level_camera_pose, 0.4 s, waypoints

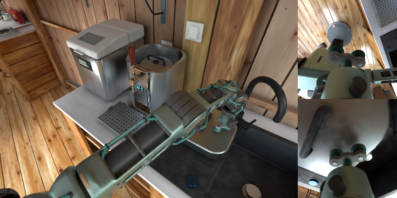R 311 628 487, 0 100 1, 98 0 22, 40. L -412 177 371, 0 100 0, 99 0 10, 40. Camera 696, -3 67 75, 100 4 0
R578657372500600501598500522040 L397544343500600500599500510040

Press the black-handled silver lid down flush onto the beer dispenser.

R577662372500600501598500522000
